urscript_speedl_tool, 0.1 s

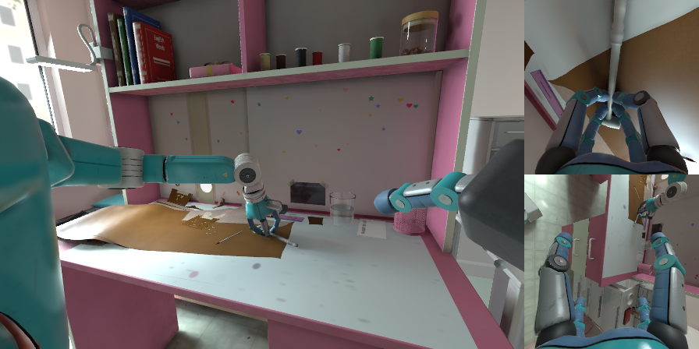R 127 105 125, -10 66 75, 79 -40 46, 126, tips 0 -73 123, 72 0 123, 0 72 123, -72 0 123. L 2 330 684, 22 94 26, 11 25 -96, 13, tips 0 11 122, 14 0 123, 0 -16 122, -9 0 122. Camera 345, -1 22 97, 100 4 0

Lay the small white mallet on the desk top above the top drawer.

speedl(in_tool([0.000, 0.000, 0.000, 0.00, 0.00, 0.00]), a=5) # right
rq_move(0) # right
set_thumb([0.000, 0.000, 0.000]) # right
set_index([0.000, 0.000, 0.000]) # right
set_middle([0.000, 0.000, 0.000]) # right
set_ring([0.000, 0.000, 0.000]) # right
speedl(in_tool([0.018, -0.017, -0.065, 0.00, 0.00, 0.00]), a=5) # left
rq_move(255) # left
set_thumb([0.000, 0.000, 0.000]) # left
set_index([0.000, 0.000, 0.000]) # left
set_middle([0.000, 0.000, 0.000]) # left
set_ring([0.000, 0.000, 0.000]) # left
